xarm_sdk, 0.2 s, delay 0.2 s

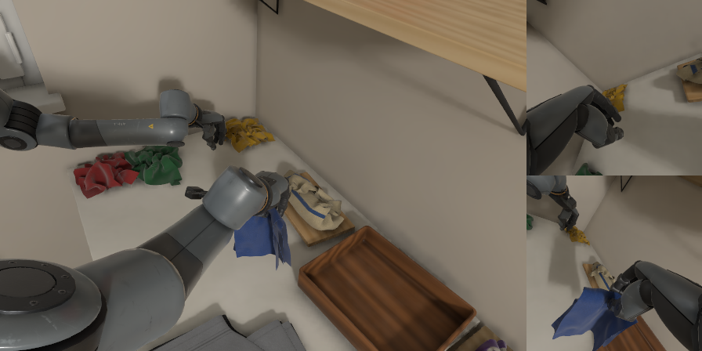R 622 -63 213, 17 13 -98, 72 67 21, 0, tips 17 42 121, 24 57 124, 6 58 124, -13 53 121. L 630 331 124, 11 8 -99, -78 -61 -14, 10, tips 17 -33 124, 25 -60 125, 6 -60 125, -14 -61 121. Camera 405 -538 740, 31 70 -64, 92 -38 3
right.set_servo_cartesian([622.2, -63.2, 213.3, 167.7, 1.3, 132.7])
right.set_gripper_position(0)
right.move_thumb(17.4, 42.2, 121.2)
right.move_index(24.4, 57.0, 123.8)
right.move_middle(5.6, 57.7, 123.8)
right.move_ring(-13.1, 53.0, 121.1)
left.set_servo_cartesian([629.8, 331.1, 124.3, -172.1, -0.1, -52.0])
left.set_gripper_position(93)
left.move_thumb(16.9, -33.2, 123.7)
left.move_index(24.7, -60.1, 124.9)
left.move_middle(5.6, -60.2, 124.8)
left.move_ring(-13.8, -60.7, 120.8)

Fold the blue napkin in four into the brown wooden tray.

right.set_servo_cartesian([652.1, -98.7, 214.2, 165.6, 1.6, 125.0])
right.move_thumb(18.7, 54.7, 116.2)
right.move_index(23.4, 47.3, 119.9)
right.move_middle(5.6, 53.7, 121.7)
right.move_ring(-13.2, 53.3, 121.1)
left.set_servo_cartesian([629.9, 331.2, 124.2, -172.1, -0.1, -52.0])
left.set_gripper_position(98)
left.move_thumb(16.9, -32.8, 123.8)
left.move_index(24.6, -60.6, 124.9)
left.move_middle(5.6, -60.3, 125.0)
left.move_ring(-14.0, -60.7, 120.8)
